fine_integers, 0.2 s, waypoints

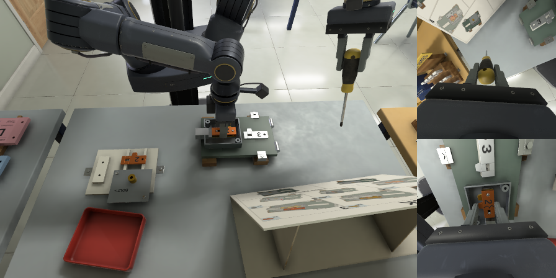R 487 20 62, 0 0 -100, 97 -26 0, 36. L 530 309 240, 38 6 -92, -75 -57 -34, 33. Base. Camera 870 -126 582, -56 15 -82, 28 96 -2
48679,1976,6201,-24935,-19078,65,3641,53018,30915,24032,-25527,13213,-4609,3317,0,0,0

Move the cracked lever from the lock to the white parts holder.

48589,738,8886,-24874,-19175,-17,16,52988,30873,24099,-25522,13210,-4625,2356,87,-64,-6
